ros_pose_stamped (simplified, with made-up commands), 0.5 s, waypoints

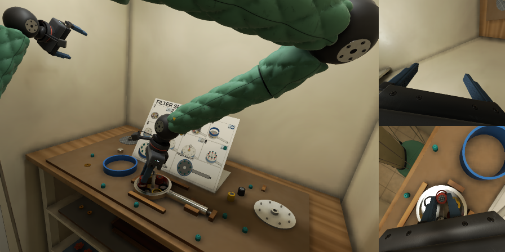R 406 -393 59, -1 32 -95, 97 22 6, 25. L 664 -45 473, 93 -31 -22, 0 58 -82, 110. Base. Camera -244 -488 486, 95 -6 -32, -2 -99 12
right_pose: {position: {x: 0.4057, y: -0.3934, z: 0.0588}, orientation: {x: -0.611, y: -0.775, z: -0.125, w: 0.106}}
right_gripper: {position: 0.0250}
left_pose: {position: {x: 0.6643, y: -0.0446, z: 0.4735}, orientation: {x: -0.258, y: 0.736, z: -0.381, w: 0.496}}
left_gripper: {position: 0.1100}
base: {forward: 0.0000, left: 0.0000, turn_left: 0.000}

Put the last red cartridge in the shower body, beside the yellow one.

right_pose: {position: {x: 0.4067, y: -0.3935, z: 0.0462}, orientation: {x: -0.608, y: -0.772, z: -0.142, w: 0.119}}
right_gripper: {position: 0.0198}
left_pose: {position: {x: 0.6649, y: -0.0442, z: 0.4731}, orientation: {x: -0.258, y: 0.737, z: -0.381, w: 0.495}}
base: {forward: 0.0000, left: 0.0000, turn_left: -0.001}
